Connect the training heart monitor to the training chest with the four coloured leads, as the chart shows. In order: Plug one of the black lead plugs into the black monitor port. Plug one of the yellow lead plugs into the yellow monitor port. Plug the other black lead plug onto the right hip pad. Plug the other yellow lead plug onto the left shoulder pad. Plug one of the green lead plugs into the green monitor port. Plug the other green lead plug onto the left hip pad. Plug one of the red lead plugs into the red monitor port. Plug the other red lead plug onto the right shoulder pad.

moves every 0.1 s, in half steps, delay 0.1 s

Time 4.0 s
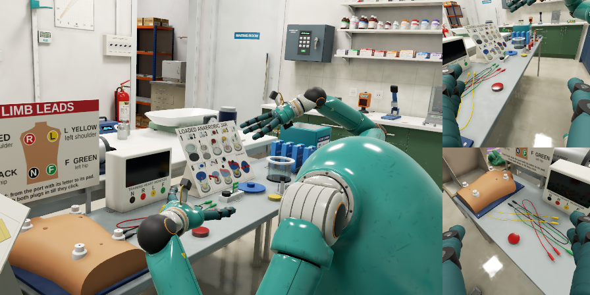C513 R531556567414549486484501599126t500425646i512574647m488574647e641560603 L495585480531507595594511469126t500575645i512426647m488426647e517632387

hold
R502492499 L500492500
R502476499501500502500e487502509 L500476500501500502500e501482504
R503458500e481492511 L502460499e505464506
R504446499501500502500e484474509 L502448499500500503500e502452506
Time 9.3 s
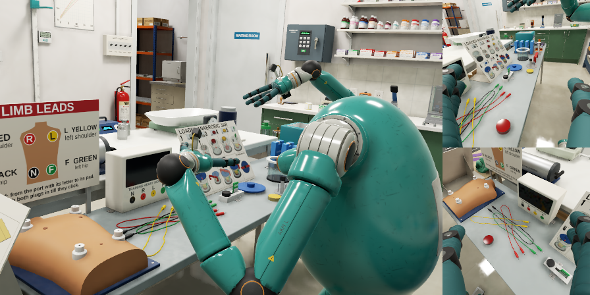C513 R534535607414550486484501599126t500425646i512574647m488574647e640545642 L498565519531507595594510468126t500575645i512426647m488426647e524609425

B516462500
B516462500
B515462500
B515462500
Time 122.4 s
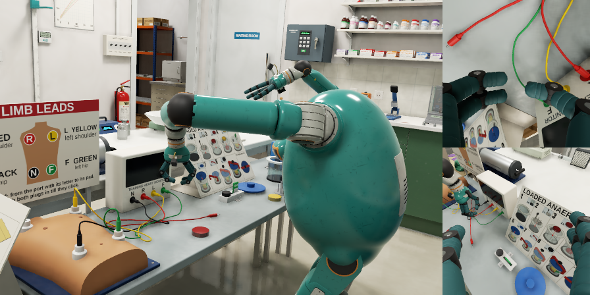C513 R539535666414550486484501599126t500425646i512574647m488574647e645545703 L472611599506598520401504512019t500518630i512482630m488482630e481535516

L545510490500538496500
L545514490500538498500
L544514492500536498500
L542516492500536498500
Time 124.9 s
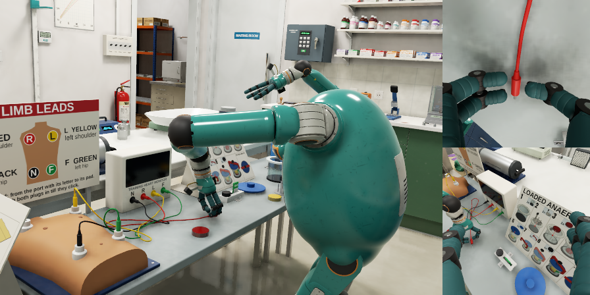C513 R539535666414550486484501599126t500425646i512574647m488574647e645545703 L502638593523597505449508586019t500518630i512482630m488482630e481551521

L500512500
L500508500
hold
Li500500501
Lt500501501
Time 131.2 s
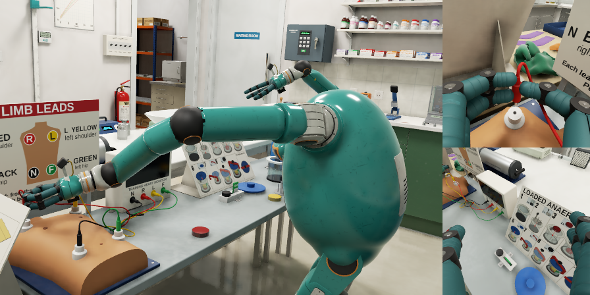C513 R538535666414550486484501599126t500425646i512574647m488574647e645545703 L379597501410522462461501592004t500512630i512492630m488490632e485541493

L504514502
L502510500498500502500
L500510500
L498510498
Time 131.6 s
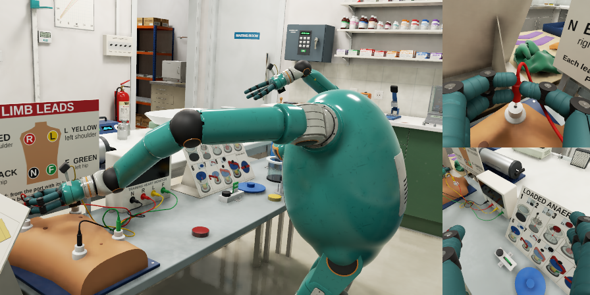C513 R539535666414550486484501599126t500425646i512574647m488574647e645545703 L380600502410521462462503592004t500512630i512492630m488490632e485543494

L498506498
L498506500
L496506500
L496506500
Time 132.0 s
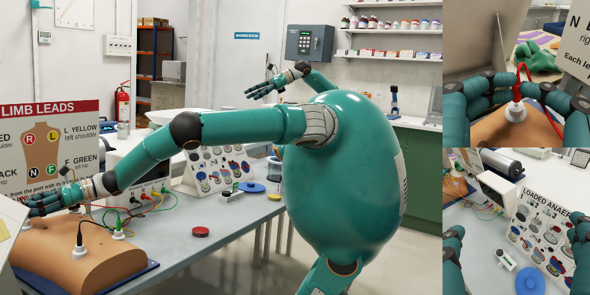C513 R539535666414550486484501599126t500425646i512574647m488574647e645545703 L380602501410520462461503592004t500512630i512492630m488490632e485545495

L498506500
L500508500
hold
Lt500487491m500513493
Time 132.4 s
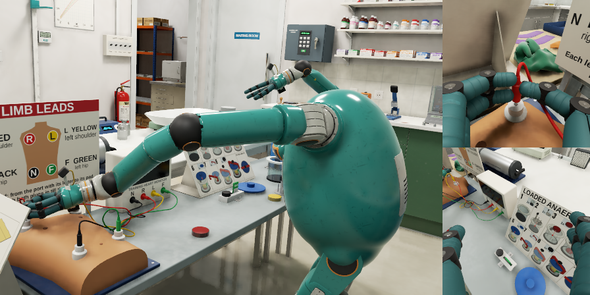C513 R539535666414550486484501599126t500425646i512574647m488574647e645545703 L379603501410520462461503592004t500512630i512492630m488490632e485546496

Lt500486490i500509494m500514492
Lt500484489i500510494m500515491
L500504500i500511493
L502506500
hold
L502510500
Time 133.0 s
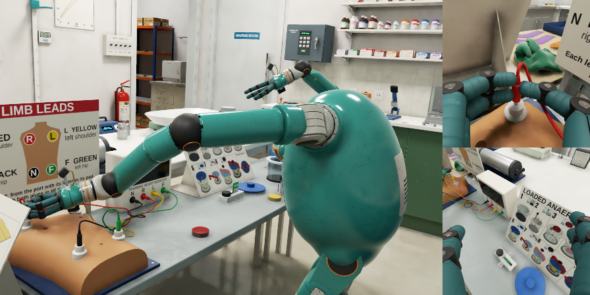C513 R539535666414550486484501599126t500425646i512574647m488574647e645545703 L379603501410520462461503592004t500512630i512492630m488490632e485546496

L502514500
L502516500
L500514500
L502518500
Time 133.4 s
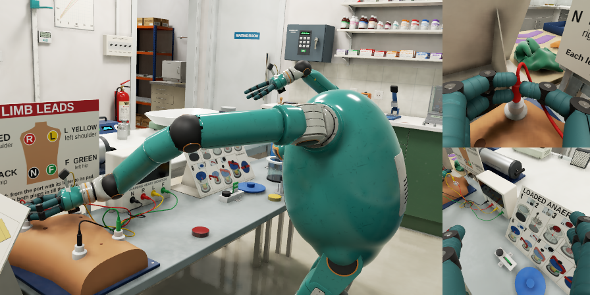C513 R539535666414550486484501599126t500425646i512574647m488574647e645545703 L379604501410520462461502592004t500512630i512492630m488490632e485547496

L502520500
L500522500
L500524500
hold
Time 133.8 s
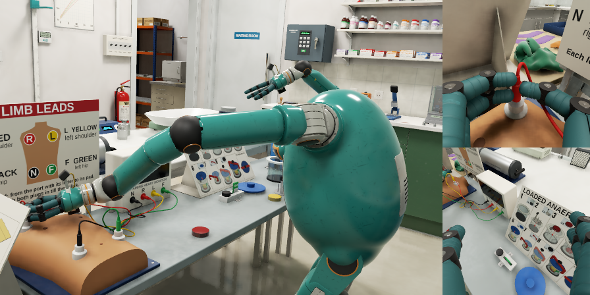C513 R539535666414550486484501599126t500425646i512574647m488574647e645545703 L379605501410519461461502592004t500512630i512492630m488490632e485548496

hold
hold
L502512500t500486490i500508494m500512492
L502510502t500497495i500497498m500501496
L500508502t500511500i500486500m500487499
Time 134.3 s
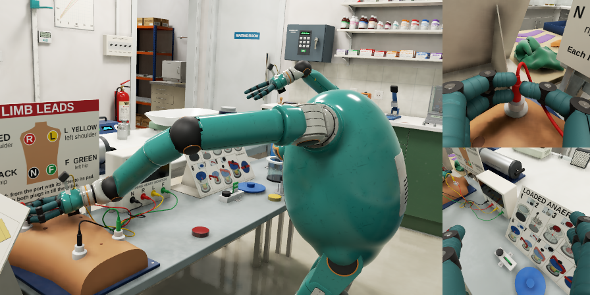C513 R539535666414550486484501599126t500425646i512574647m488574647e645545703 L379606501410520462461502592004t500512630i512492630m488490632e485548497

Lt500517500i500481501m500487499
L502506500t500519501i500480502m500483500
L502500500t500515501i500490501m500490500
L508500502t500510500
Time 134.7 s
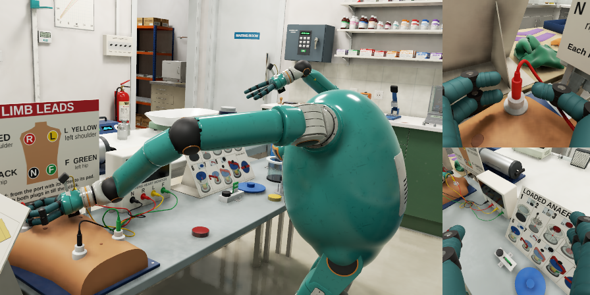C513 R539535666414550486484501599126t500425646i512574647m488574647e645545703 L379607501410520462461503592037t500528629i512473630m488475630e484549497

L518500507t500507500
L533496514t500503500
L547490517
L558468509t500496500
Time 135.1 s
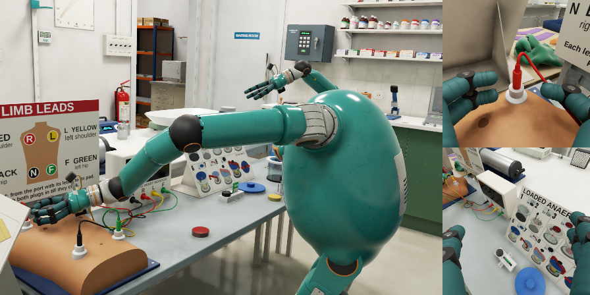C513 R538535666414550486484501599126t500425646i512574647m488574647e645545703 L385606504410521462462502592047t500536629i512472631m488472630e485547494

L564446497t500494500
L565430489t500494500
L563422485
L563418483
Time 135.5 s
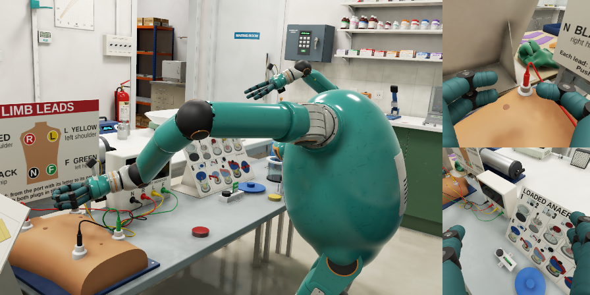C513 R539535666414550486484501599126t500425646i512574647m488574647e645545703 L399593503410520462462502592041t500530629i512472631m488472630e490536484

L561418483
L553428485
L545438486
L535454490
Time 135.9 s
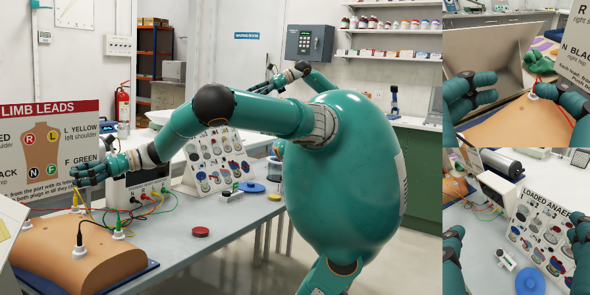C513 R539535666414550486484501599126t500425646i512574647m488574647e645545703 L412577500410521462462502592040t500529629i512472631m488472630e500526471

L524468493
L510484497
L502494498
hold
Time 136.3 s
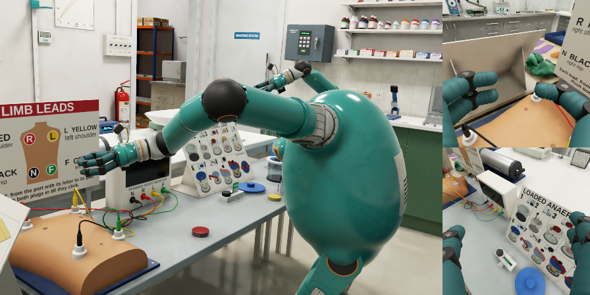C513 R539535666414550486484501599126t500425646i512574647m488574647e645545703 L416571498410520462462502592040t500529629i512472631m488472630e505522466

hold
hold
hold
hold
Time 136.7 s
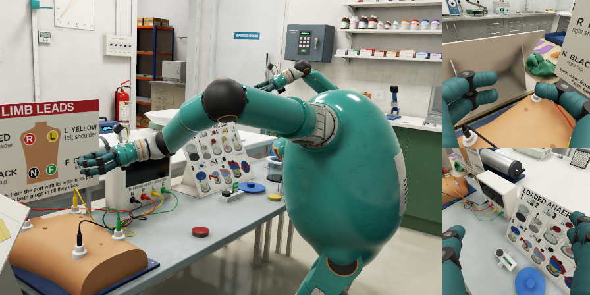C513 R539535666414550486484501599126t500425646i512574647m488574647e645545703 L416571498410520462461502592040t500529629i512472631m488472630e505522466

hold
hold
hold
hold
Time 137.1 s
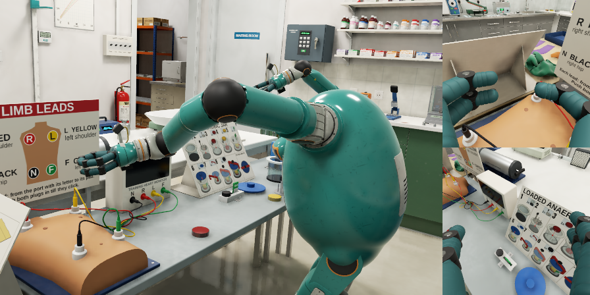C513 R539535666414550486484501599126t500425646i512574647m488574647e645545703 L416571498410520462461502592040t500529629i512472631m488472630e505522466

done
